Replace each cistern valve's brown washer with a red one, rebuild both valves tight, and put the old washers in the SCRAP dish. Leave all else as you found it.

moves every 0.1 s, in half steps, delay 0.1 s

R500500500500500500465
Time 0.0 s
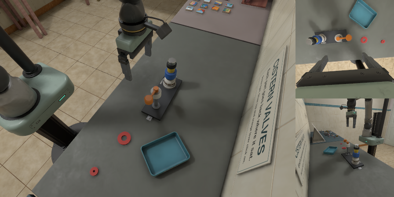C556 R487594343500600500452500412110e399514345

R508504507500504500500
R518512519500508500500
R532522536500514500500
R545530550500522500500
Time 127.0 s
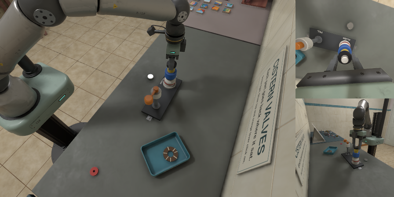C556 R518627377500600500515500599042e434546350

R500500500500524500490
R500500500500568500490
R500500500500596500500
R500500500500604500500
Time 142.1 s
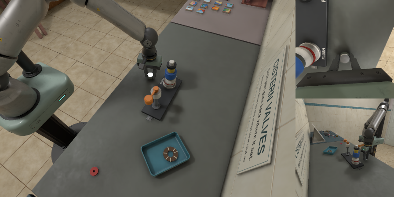C556 R494658390500600500404500527032e418549392

R518406490500510500500
R520402488500510500500
R520402488500510502500
R526404486500512502500
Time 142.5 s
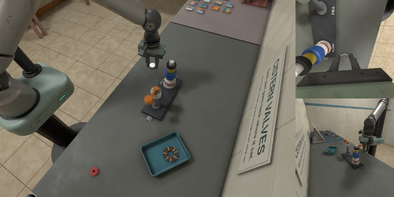C556 R498635388500600500406500535032e415541387

R537410480500512500500
R551424471498512500500e526514480
R566450464500512500500
R572480462500510500500
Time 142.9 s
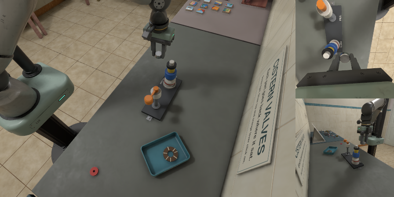C556 R508617383500600500410500543032e420543382

R555506468500508500500
R533520483500506500500
R515516495
R505508497
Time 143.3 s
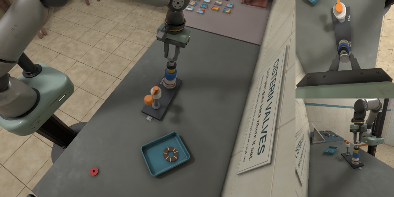C556 R518618377499600500413500549032e428550377

hold
hold
hold
R498502500
R498506500
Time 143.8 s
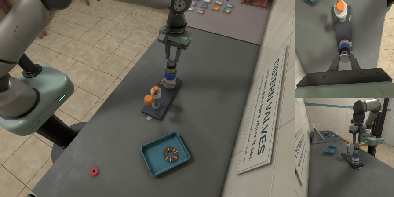C556 R518618377500600500413500548032e428550378

R500514500
R500520500
R500522498
R500522500
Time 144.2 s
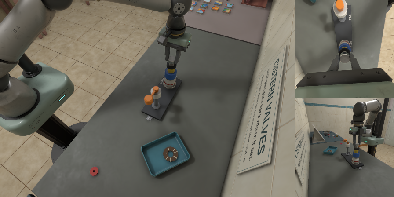C556 R518622377500600500412500548032e428551378

R500522500
R500528500500500500500
R500530500
hold
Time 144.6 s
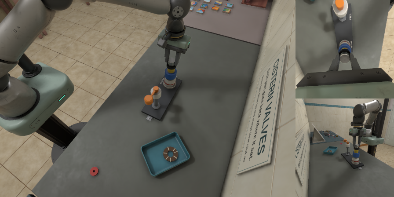C556 R518623377501600500412500548032e428551378

hold
R500518500
R500506500
R500500500
R500498500
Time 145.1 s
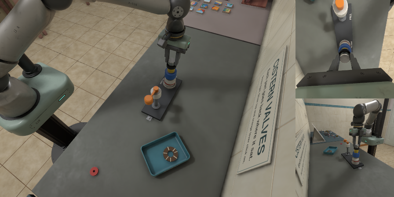C556 R518623377500600500412500548032e428551378

R500496500
hold
hold
R500496500500500500519
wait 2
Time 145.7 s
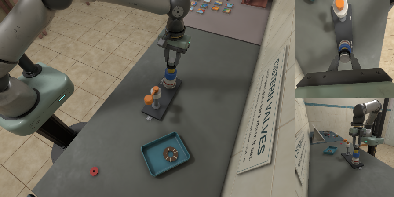C556 R518622377501600500412501548051e428550378

hold
hold
hold
R500480500
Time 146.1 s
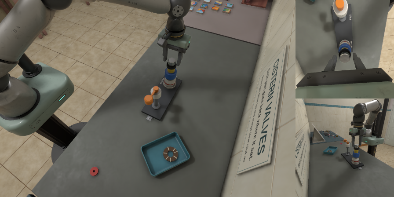C556 R518622377500600500412500548051e428550378

R496462493500500500503
R480466465
R465484438e474458491
R455500420e469456490
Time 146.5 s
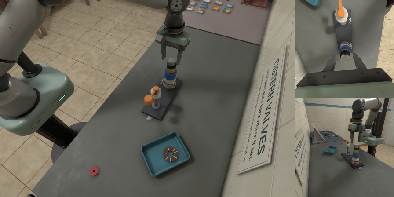C556 R514616370500600500412500548054e424544376

R451512414
R453516414
R457514419
R464510436
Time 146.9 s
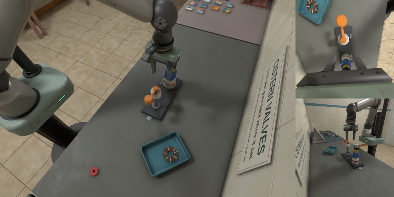C556 R504619351501600500412500548054e419535372

R474508456
R487504478
R496502493
hold
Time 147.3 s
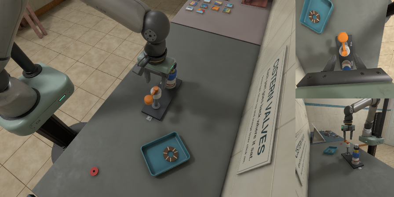C556 R500620345501600500412500548054e417533370

hold
R500500500
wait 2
R500516500500500500489
R502532500
R502538500
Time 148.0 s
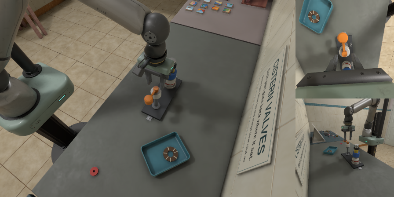C556 R500622345500600500412500548043e418533370

R502534500
R500522500
R500510500
hold
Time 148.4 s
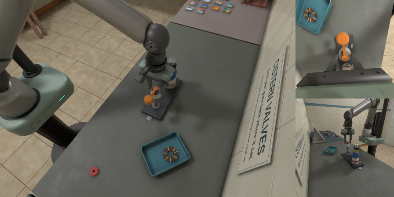C556 R500629345500600500412500548043e420536370

hold
R500500500500500500460
R500500500500500500460
R500500500500500500460
R500500500500500500479
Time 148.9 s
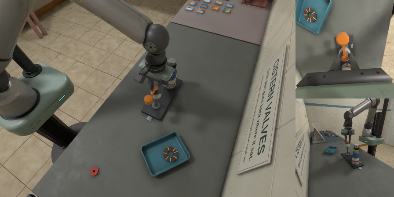C556 R500629345500600500412500548021e420536370

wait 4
R500490500
R500478500
R496462501
R493462504500504500500
